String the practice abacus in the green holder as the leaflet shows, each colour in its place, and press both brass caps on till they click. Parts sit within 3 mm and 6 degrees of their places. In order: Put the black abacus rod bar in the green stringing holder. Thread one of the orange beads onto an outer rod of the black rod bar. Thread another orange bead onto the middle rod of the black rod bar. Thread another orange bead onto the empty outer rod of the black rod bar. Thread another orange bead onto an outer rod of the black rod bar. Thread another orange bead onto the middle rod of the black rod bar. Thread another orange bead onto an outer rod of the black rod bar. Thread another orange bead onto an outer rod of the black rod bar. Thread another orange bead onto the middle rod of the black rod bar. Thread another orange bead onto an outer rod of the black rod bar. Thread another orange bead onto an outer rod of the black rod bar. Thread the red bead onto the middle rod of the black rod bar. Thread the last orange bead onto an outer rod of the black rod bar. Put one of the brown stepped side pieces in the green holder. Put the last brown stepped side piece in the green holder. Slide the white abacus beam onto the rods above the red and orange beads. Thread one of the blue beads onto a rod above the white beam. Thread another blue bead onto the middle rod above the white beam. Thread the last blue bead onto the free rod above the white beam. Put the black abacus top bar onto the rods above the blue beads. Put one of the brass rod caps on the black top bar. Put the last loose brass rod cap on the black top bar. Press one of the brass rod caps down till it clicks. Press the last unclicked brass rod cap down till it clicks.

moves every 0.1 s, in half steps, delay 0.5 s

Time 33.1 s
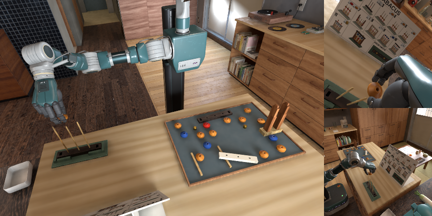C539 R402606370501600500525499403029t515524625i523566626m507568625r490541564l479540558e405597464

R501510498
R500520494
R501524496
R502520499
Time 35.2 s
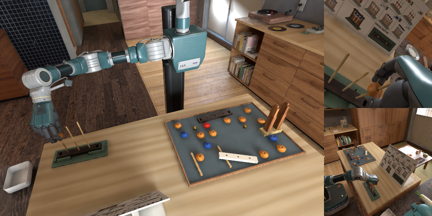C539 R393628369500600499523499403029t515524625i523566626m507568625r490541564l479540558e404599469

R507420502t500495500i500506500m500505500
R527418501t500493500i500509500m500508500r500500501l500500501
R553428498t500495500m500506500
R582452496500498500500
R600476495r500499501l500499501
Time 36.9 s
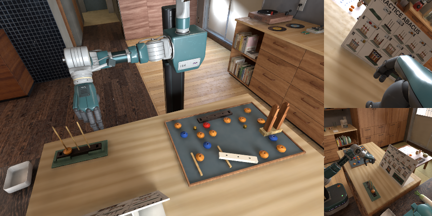C539 R442609365499600500526500403047t515516625i523577626m507577625r490540566l478539560e407594458

R607528496500498500500
R606530494
R606532494499498498500
R606534494499498498500
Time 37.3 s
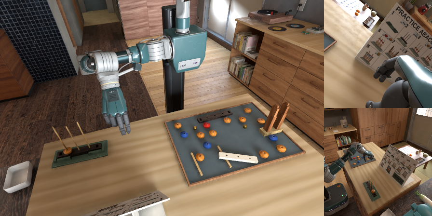C539 R464614363499600500527500404047t515516625i523577626m507577625r490540566l478539560e411592450

R606536494e552486440
R604540494500498500500
R602544495
R598548496500498500500
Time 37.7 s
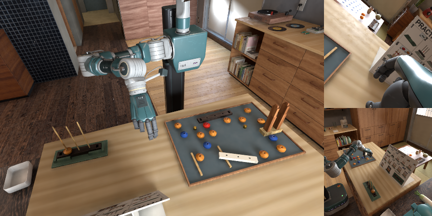C539 R486620361499600500528500404047t515516625i523577626m507577625r490540566l478539560e417588438

R590554494
R578556495
R551550498499498498500
R527538501e521512486
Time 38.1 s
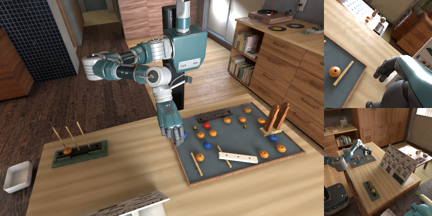C539 R508628360500600500529500404047t515516625i523577626m507577625r490540566l478539560e429585425

R509522502e505502496
Re502498499
hold
hold
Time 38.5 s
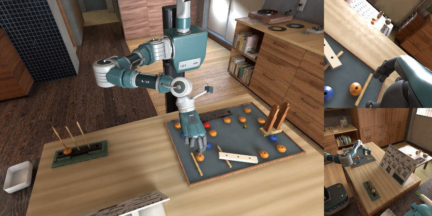C539 R526639358499600500530500405047t515516625i523577626m507577625r490540566l478539560e442587414

R501514504
R501530504
R501542504501500502500
R501540504
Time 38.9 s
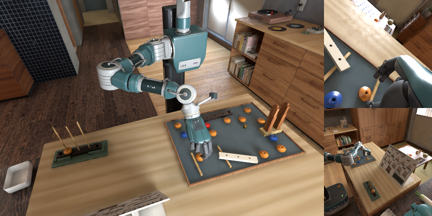C539 R530645358500600500531500405047t515516625i523577626m507577625r490540566l478539560e444588413

R501538504
R501532502
R502518501
hold
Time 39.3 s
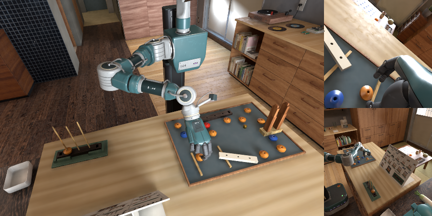C539 R530648358500600500531500405047t515516625i523577626m507577625r490540566l478539560e444590412

hold
hold
Rt500504500i500497500m500497500
Rt500506500i500495500m500495500
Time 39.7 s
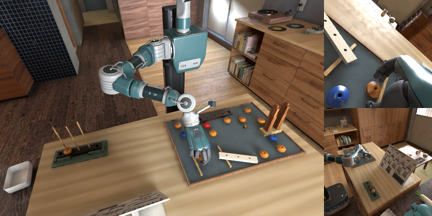C539 R530656358499600500531500405047t515516625i523577626m507577625r490540566l478539560e445593412

Rt500506500i500495500m500495500
Rt500506500i500494500m500495500
Rt500502500i500498500m500498500
Rt501511498i500495499m499495499r500500499l501501499
R501500502t500503500i500498500m500498500r500501500l501500500
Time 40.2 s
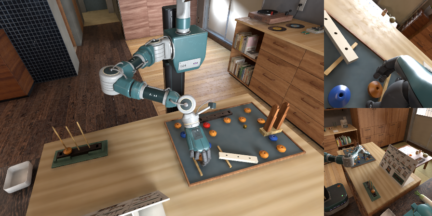C539 R530657358500600500531500405044t515517625i523576626m507576625r490540566l478539560e445594412

Rt501509498i500495499m500496499r500500499l501500499
Rt501513497i499493499m500493498r500500497l500500497
Rt501512497i499494499l501500497
Rt500510498r500500497
